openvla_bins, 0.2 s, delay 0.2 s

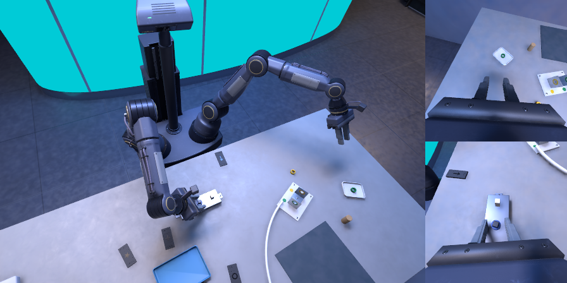R -52 237 951, 48 16 86, 56 70 -44, 38. L 545 -9 1015, 33 88 35, -80 46 -39, 31. Base. Camera 955, 7 -57 -82

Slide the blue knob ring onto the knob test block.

129 122 120 128 128 128 87 128 128 128 128 128 128 71 128 128 128
